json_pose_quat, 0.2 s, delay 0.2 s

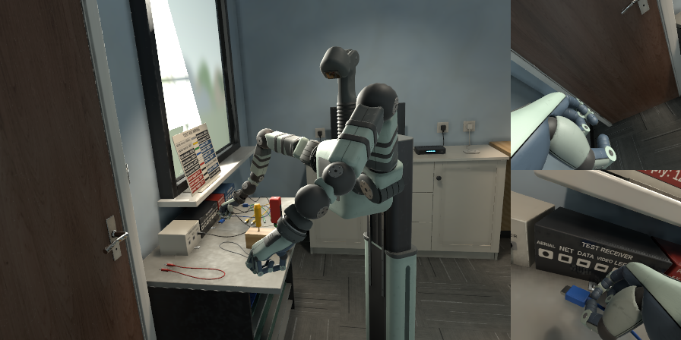R 397 -609 53, 39 31 -87, 63 -77 1, 0, tips 15 31 90, 16 46 92, 6 38 53, -8 36 47. L 481 383 306, -3 -17 -98, -99 16 0, 10, tips 15 -24 90, 14 -55 91, 5 -37 62, -8 -34 56. Base. Camera 687 1102 739, -26 -93 -25, -95 29 -8
{"right": {"position": [0.397, -0.609, 0.053], "rotation": [0.084, -0.910, -0.325, -0.244], "gripper": 0.000, "thumb": [0.015, 0.031, 0.090], "index": [0.016, 0.046, 0.092], "middle": [0.006, 0.038, 0.053], "ring": [-0.008, 0.036, 0.047]}, "left": {"position": [0.481, 0.383, 0.306], "rotation": [0.066, 0.645, -0.759, 0.057], "gripper": 0.010, "thumb": [0.015, -0.024, 0.090], "index": [0.014, -0.055, 0.091], "middle": [0.005, -0.037, 0.062], "ring": [-0.008, -0.034, 0.056]}, "base": [0.000, 0.000, 0.000]}

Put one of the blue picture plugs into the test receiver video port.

{"right": {"position": [0.394, -0.623, 0.053], "rotation": [0.025, -0.945, -0.166, -0.280], "thumb": [0.016, 0.036, 0.088], "index": [0.016, 0.042, 0.089], "ring": [-0.008, 0.036, 0.048]}, "left": {"gripper": 0.009, "middle": [0.005, -0.037, 0.063]}}
